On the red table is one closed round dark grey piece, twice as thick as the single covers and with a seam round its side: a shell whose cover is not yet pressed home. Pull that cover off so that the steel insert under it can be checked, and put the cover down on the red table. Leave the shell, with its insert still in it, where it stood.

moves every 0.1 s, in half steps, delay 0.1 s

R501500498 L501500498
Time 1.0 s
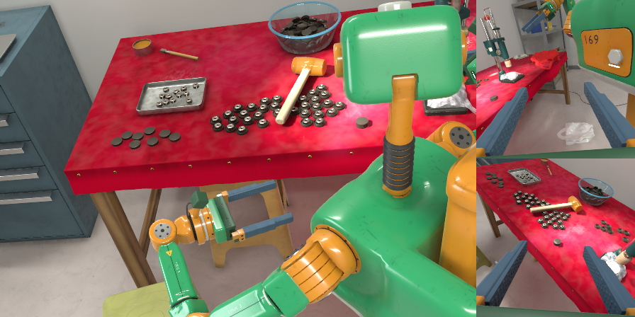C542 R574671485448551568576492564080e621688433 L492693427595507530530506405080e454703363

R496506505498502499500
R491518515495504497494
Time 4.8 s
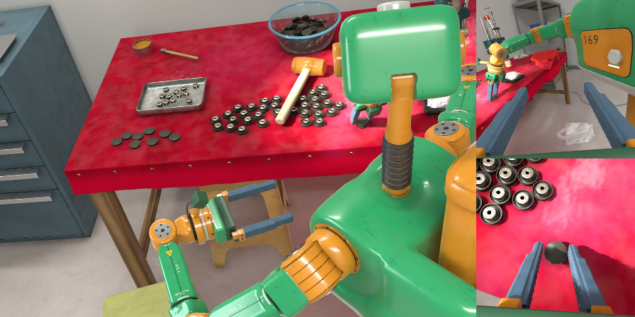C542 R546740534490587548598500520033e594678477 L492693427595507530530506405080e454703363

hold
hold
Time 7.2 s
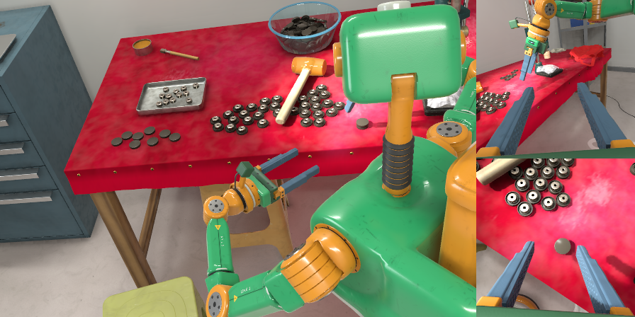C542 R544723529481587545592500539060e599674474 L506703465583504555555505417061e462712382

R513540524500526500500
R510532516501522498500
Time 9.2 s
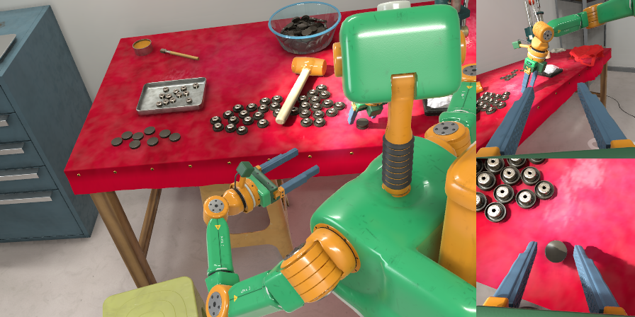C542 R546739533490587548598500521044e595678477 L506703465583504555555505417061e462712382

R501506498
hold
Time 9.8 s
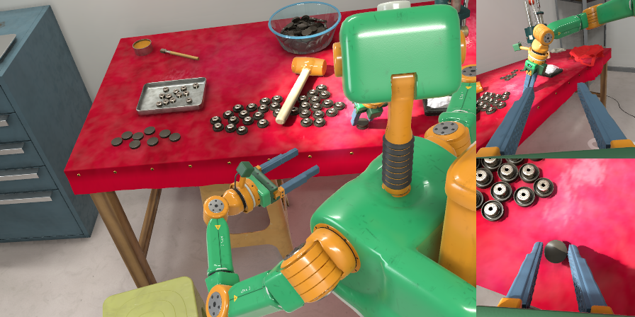C542 R546740533490587548598500521036e595678477 L506703465583504555555505417061e462712382

hold
hold
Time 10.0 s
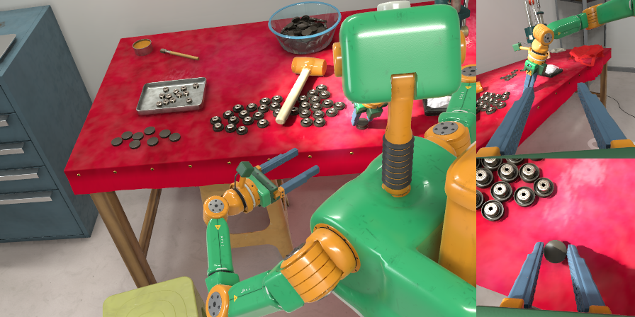C542 R546740533490587548598500521033e595678477 L506704465583504555555505417061e462712382

hold
R501486498502500501492 L506502507500498500500
R500472496502498501500 L513506519500494500500
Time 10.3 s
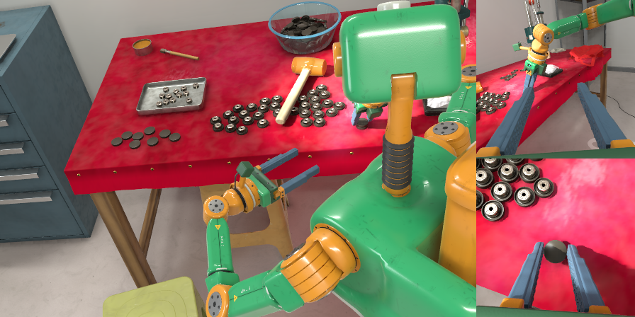C542 R546740533490587548598500521033e595678477 L506703465583504555555505417061e462712382

R498456495500488500500 L520508534501490498500
R497442492500476500500 L524510542501486498500
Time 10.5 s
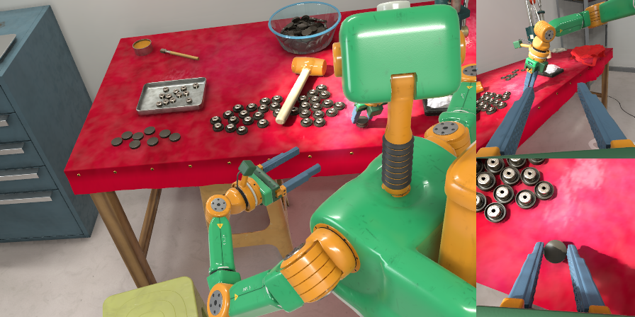C542 R546737533489587548598500521033e596678476 L507704467582504557556505418061e463712383

R491430478500470500500 L533514551499484497500
R484424459500468500500 L540516556499482497500
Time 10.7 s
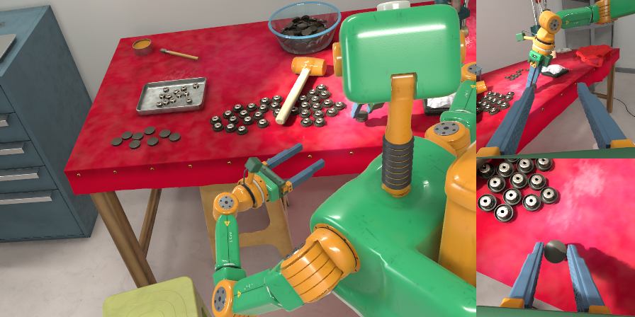C542 R545731532486587547596500529033e598676475 L510705472580503560560504420061e465713385

R476428438498468499500 L545516559499478497500
R472440423498468499500 L546516557499478497500
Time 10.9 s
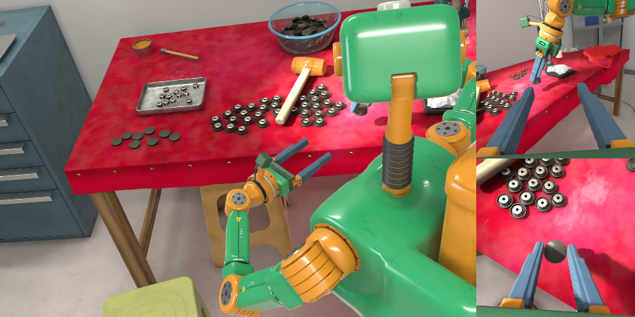C542 R544723529480587546592500540033e600675474 L514707478576502565565503424061e469715389

R471450416498468499500 L549516556499476497500
R472458418498468499500 L549514552499476497500
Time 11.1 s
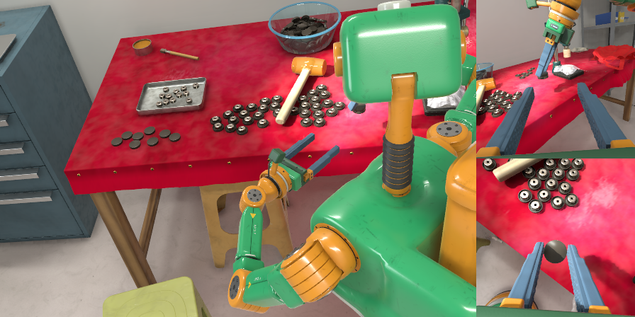C542 R541716521476587543587500549033e602673473 L519708484571502570570502429061e472716392

R475466431498468499500 L542510542501478498500
R478472443498468499500 L538508533501480498500
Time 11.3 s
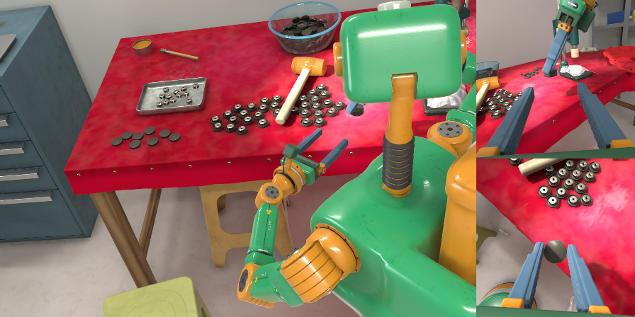C542 R539712513471587540581500559033e603673472 L524710490566501575575501434061e476716395

R484480459498472499500 L527506522498484499500
R489488473497480501500 L518504513498490499500
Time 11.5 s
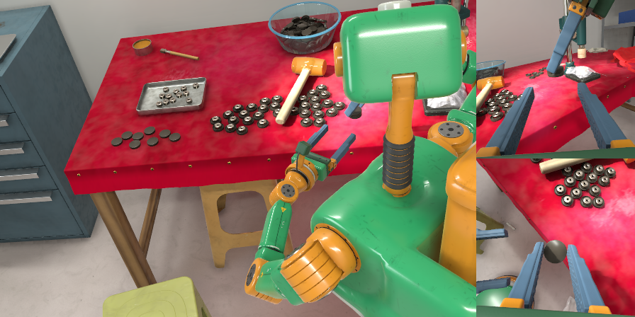C542 R536708507467587537574499568033e603672471 L529711494560500580580501440061e480717397

R494494484499490502500 L508502506
L503500499500498500500
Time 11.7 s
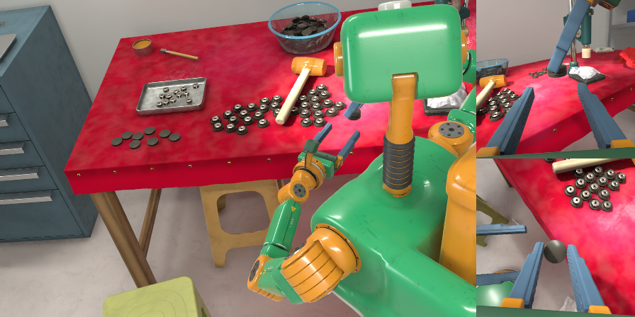C542 R535707504464587534568500573033e604672471 L531711496557500582582500443061e481716398

hold
hold
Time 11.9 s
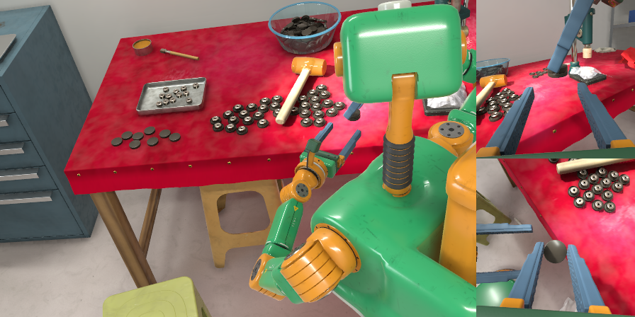C542 R535707504463587533567500574033e604672471 L531711496556500583583500444061e481717398

L507496503
L516492512500500500495
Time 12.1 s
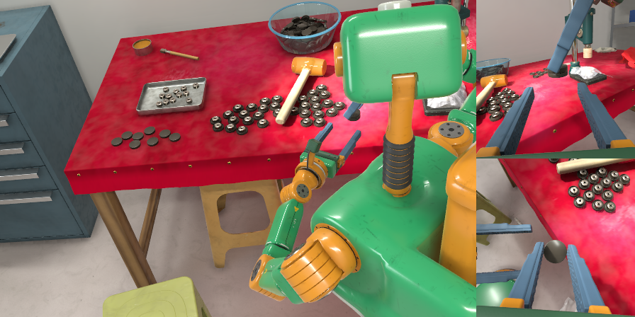C542 R535707504463587533567500574033e604672471 L531711496556500583583500444061e481717398

L522490519
L525490523500500500492
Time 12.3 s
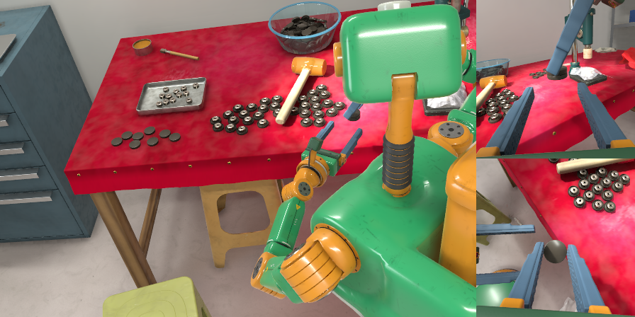C542 R535707504464587533567500574033e604672471 L533710498556500583583500444058e483716400

L522492524
L517496519500500500492
